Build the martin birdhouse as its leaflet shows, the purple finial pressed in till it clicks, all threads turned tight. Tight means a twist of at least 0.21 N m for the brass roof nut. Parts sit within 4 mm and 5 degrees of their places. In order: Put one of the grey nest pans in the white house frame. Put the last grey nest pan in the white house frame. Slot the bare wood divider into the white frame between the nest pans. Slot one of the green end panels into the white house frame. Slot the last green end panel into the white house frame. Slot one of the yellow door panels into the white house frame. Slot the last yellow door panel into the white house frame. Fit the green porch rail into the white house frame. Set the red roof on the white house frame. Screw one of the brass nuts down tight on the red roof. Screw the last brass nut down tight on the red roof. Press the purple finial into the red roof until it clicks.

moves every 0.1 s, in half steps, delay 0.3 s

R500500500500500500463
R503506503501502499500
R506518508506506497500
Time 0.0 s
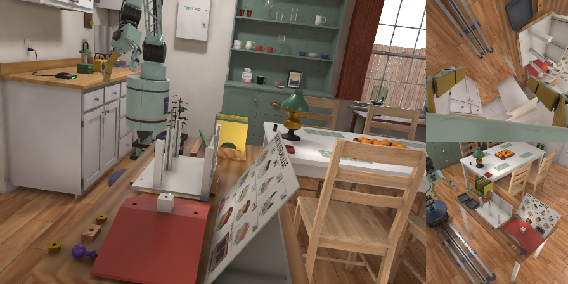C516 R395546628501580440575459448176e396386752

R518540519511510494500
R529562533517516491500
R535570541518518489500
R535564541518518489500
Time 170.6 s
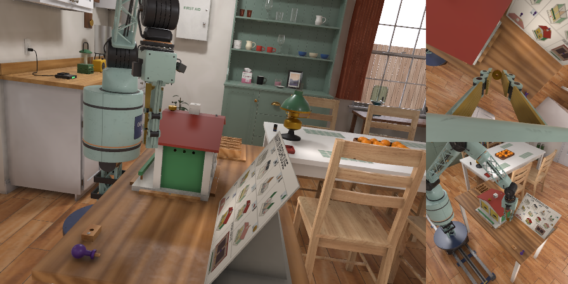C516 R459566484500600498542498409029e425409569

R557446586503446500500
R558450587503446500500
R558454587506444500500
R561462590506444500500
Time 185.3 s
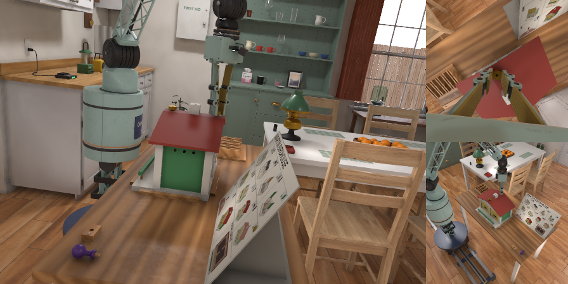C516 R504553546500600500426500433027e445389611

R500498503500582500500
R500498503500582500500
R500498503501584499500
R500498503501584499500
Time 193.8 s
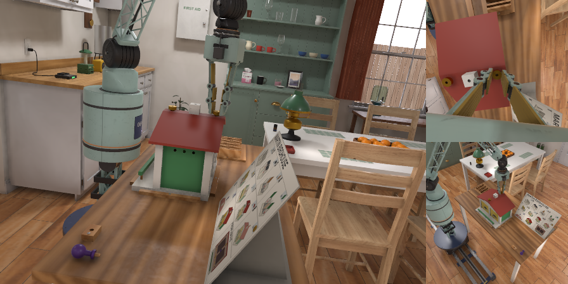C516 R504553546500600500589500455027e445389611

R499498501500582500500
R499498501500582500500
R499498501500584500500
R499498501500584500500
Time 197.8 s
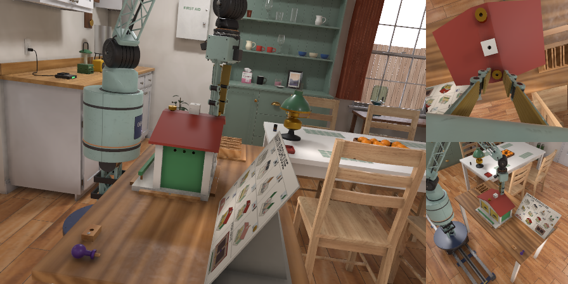C516 R504553546500600500546500589039e445389611

R501500501500416500500
R500500500500416500500
R499500501500416500500
R499500501500418500500
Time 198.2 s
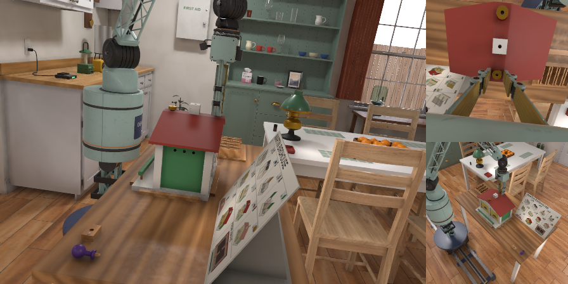C516 R504553546500600500507500600039e445389611

R500500500500418500500
R500500500500416500500
R500500500501416501500
R500500500501418501500
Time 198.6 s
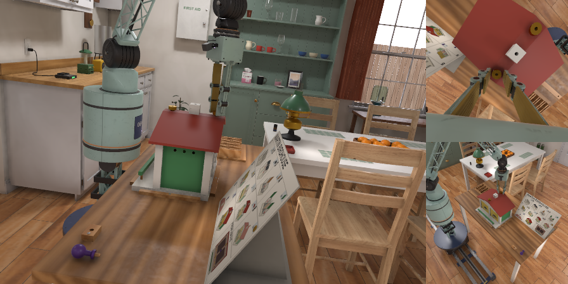C516 R504553547500600500449500586039e445389611

R500500500500418500500
R500500500500418500500
R500498500500416500500
R500500500500416500500
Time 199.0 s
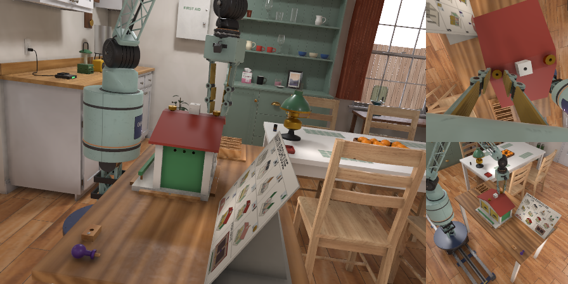C516 R504553547499600500409499542039e445389611

R497500500500418500500
R499500499500418500500
R501502499501416501500
R500500500501418501500
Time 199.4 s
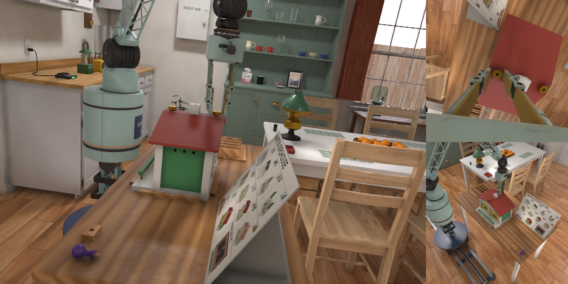C516 R504553547500600500402500482039e445389611

R500500500500418500500
R499500501500416500500
R500500500500416500500
R500500500500416500500
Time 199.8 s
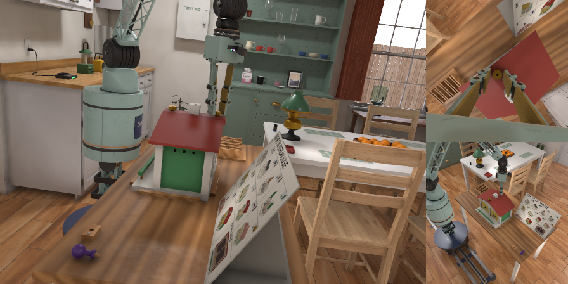C516 R504553547499600500429500430039e445389611

R499500499500418500500
R500500500500418500500
R500500500500418500500
R500500500500418500500
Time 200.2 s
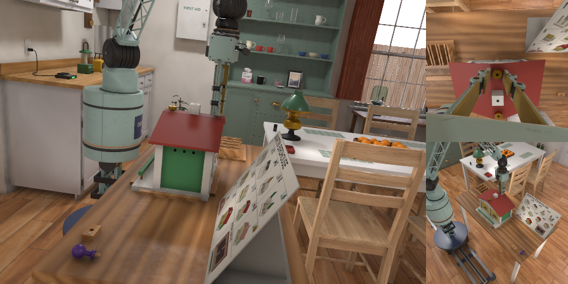C516 R504553547500600500482500402039e445389611

R500500500501418501500
R501500499501416501500
R501500499500416500500
R500500500500418500500
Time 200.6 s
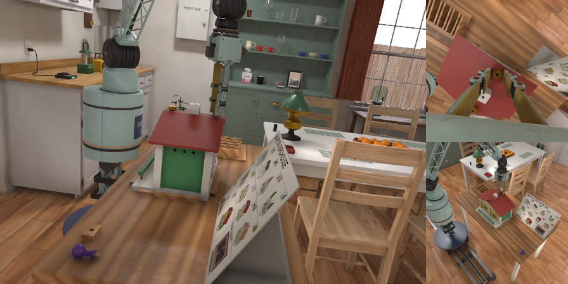C516 R504553547500600500540500408039e445388611

R500500500500418500500
R500500500500418500500
R500500500501418499500
R500500500501416499500
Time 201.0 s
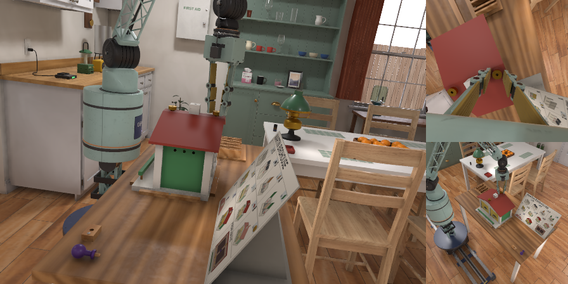C516 R504553546499600500585500448039e445389611

R500500500500416500500
R500500500500430500500
R500500500500460500500
hold
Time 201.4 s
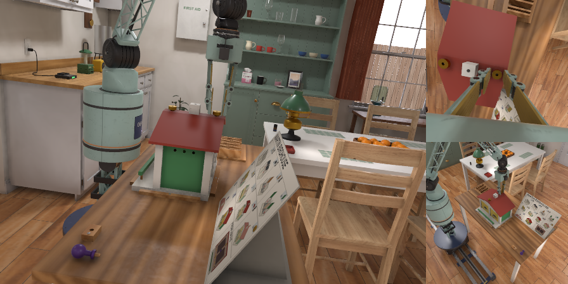C516 R504553546500600500600500506039e445389611

hold
R500500500500502500482
R500500500
hold
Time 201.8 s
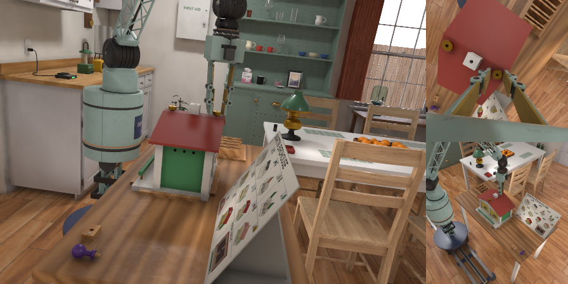C516 R504553546500600500595500531039e445389611

hold
hold
hold
R500500500500512500493
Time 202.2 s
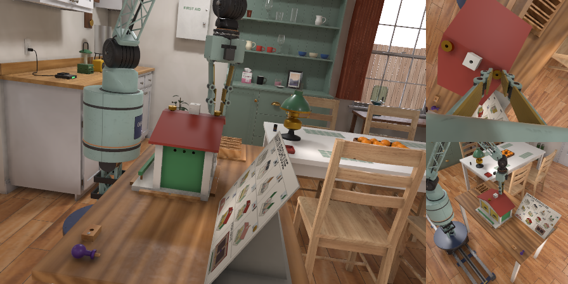C516 R504553546500600500595500530027e445389611

R500500500500544500504
R500500500500572500500
R500500500500582500500
R500500500500582500500
R500500500500584500500
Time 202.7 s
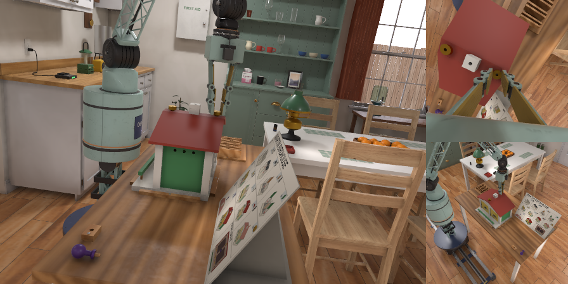C516 R504553546500600500598500517027e445389611

R499500501500584500500
R499500501500584500500
R499500501500582500500
R499498501500582500500
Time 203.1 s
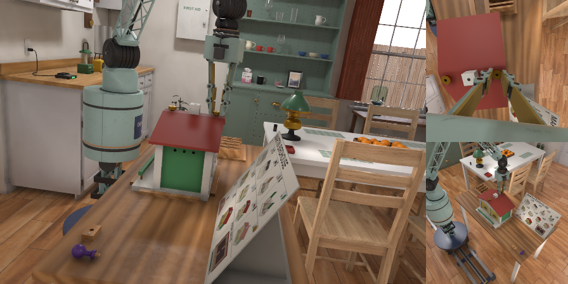C516 R504553546500600500591500459027e445389611

R499498501500584500500
R499498501500584500500
R499498501500584500500
R499498501500582500500
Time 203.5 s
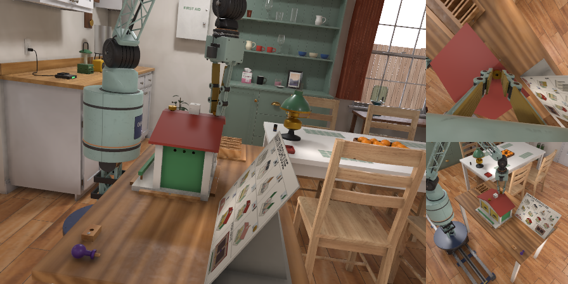C516 R504553546500600500552500415027e445389611

R499498501500582500500
R499498501500584500500
R499498501500584500500
R500498503500582500500
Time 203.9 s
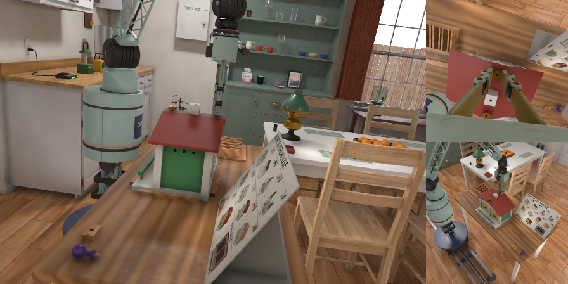C516 R504553546500600500494500400027e445389611

R500498503500582500500
R500498503500584500500
R499498501501584501500
R500498503501582501500
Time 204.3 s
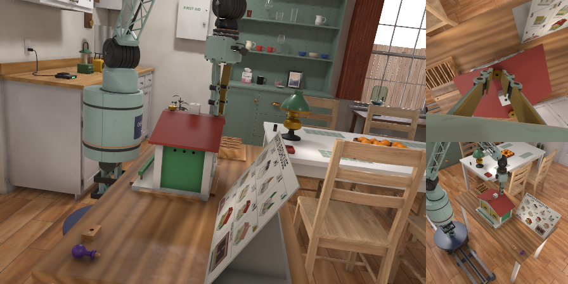C516 R504553546500600500438500421027e445389611

R500498503500584500500
R500498503500584500500
R500498503500582500500
R501498501501582501500
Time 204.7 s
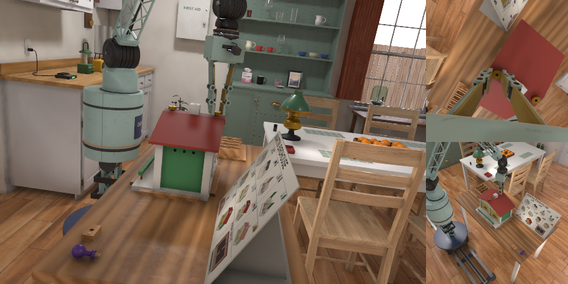C516 R504553546500600500405500470027e445389611

R501498501500584500500
R501498501500584500500
R501498501500582500500
R501498501501582499500
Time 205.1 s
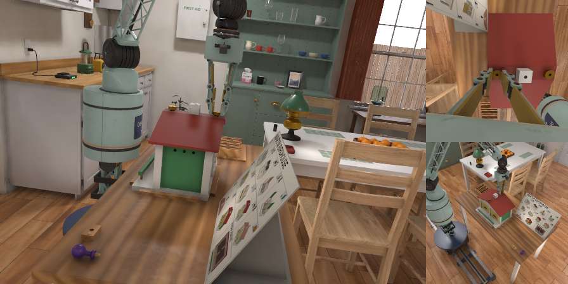C516 R504553546500600500404500530027e445389611

R501498501501584499500
R500498500500584500500
R501498501500584500500
R501498501500582500500
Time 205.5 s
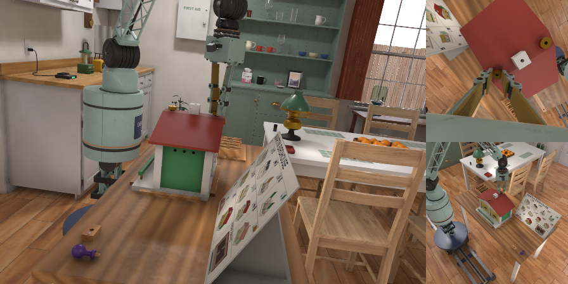C516 R504553546499600500438500579027e445389611

R501498501499584499500
R500498500499584499500
R500498500500580500500
R500498500500552500500
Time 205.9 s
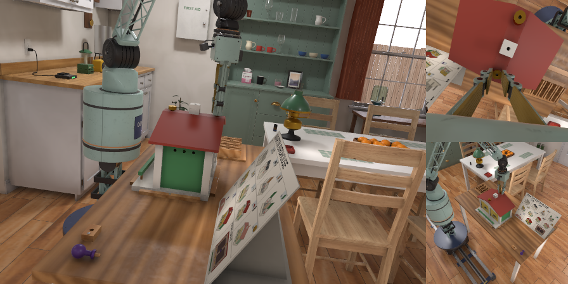C516 R504553546499600500494500600027e445389610

R501498501500520500500
hold
R500498500500500500500
R500498500500500500512
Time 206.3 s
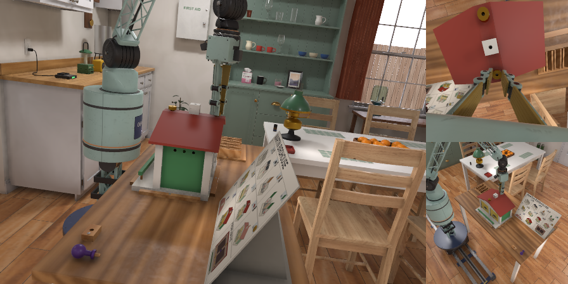C516 R504553546499600500545500589027e445389610

hold
hold
hold
R500500500500496500500
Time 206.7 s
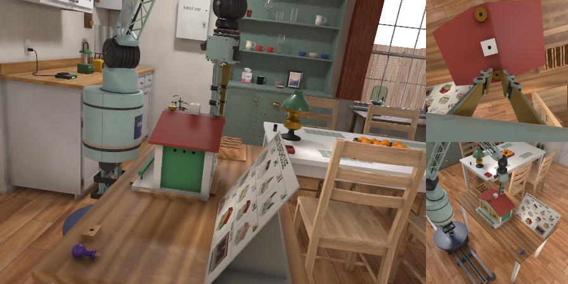C516 R504553546500600500546500589030e445389610

R500500500500470500500
R500500500500438500500
R500500500500420500500
R500500500500416500500
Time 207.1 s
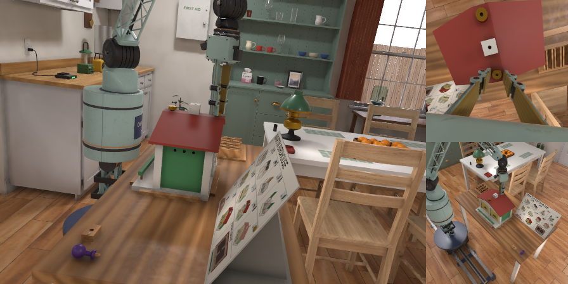C516 R504553546500600500543500590039e445389611

R500500500500418500500
R500500500500418500500
R499500501500416500500
R499500501500416500500
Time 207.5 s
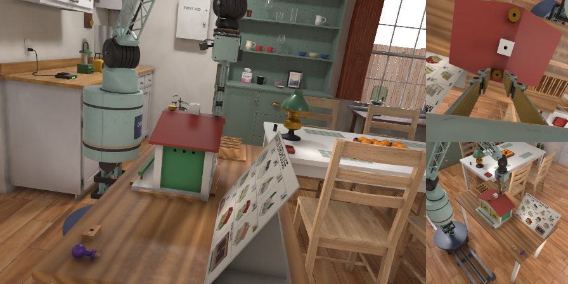C516 R504553546500600500488500599039e445389611

R500500500500418500500
R500500500501418501500
R500500500501416501500
R500500500500416500500
